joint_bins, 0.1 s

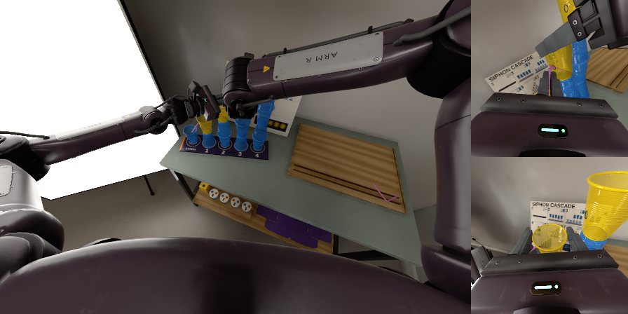R joints 118 6 -116 96 -64 -47 0, 645 22 1112, 95 0 -31, 0 -100 0, 69. L joints 71 57 -89 99 4 9 -126, 642 74 1059, 62 -78 -11, -75 -54 -38, 3. Torso joints 720. Base. Camera 128 8 1419, 56 5 -83, 9 -100 0

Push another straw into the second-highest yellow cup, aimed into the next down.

128 128 128 128 128 128 128 157 128 128 128 128 128 128 128 38 128 128 128 128
